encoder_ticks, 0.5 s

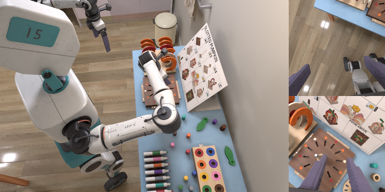R joints 106 27 -103 102 -100 76 -102, 536 -89 216, 40 -1 -92, -2 -100 0, 47. L joints 117 64 -94 117 -70 102 -125, 371 280 298, 0 -1 -100, 1 -100 1, 128. Torso joints 391. Base. Camera 136 -567 1138, 24 43 -87, 82 -56 -6
3258,2355,875,3209,908,2913,888,47,3384,2772,975,3379,1257,3210,631,128,391,0,0,2048

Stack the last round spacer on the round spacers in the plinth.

3192,2498,827,3193,973,2879,734,47,3383,2772,974,3380,1256,3210,631,128,392,0,0,2048
